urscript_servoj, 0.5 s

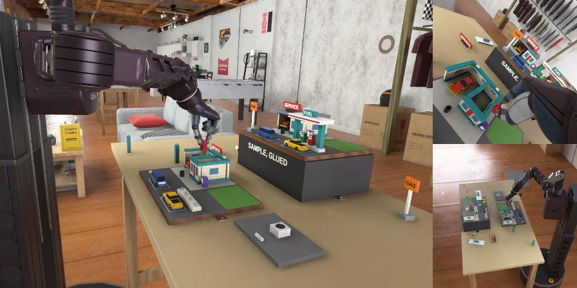R joints 91 69 -96 132 60 -57 46, 435 -169 988, 1 0 -100, 90 44 1, 2, tips 12 29 104, 13 50 105, 6 38 52, -9 36 47, -18 35 43. Torso joints 679. Base. Camera 338 -983 1187, 16 96 -25, 99 -15 3
servoj([1.5806, 1.2024, -1.6833, 2.2984, 1.0517, -0.9942, 0.8006])
rq_move(248)
set_thumb([0.012, 0.029, 0.104])
set_index([0.013, 0.050, 0.105])
set_middle([0.006, 0.038, 0.052])
set_ring([-0.009, 0.036, 0.047])
set_little([-0.018, 0.035, 0.043])
set_torso([0.679])
set_base([0.000, 0.000, 0.0000])

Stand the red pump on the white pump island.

servoj([1.4554, 1.5752, -1.7293, 2.2884, 1.0006, -0.8143, 0.6576])
rq_move(255)
set_thumb([0.014, 0.041, 0.101])
set_index([0.015, 0.038, 0.101])
set_ring([-0.009, 0.036, 0.046])
set_base([0.000, 0.000, -0.0001])
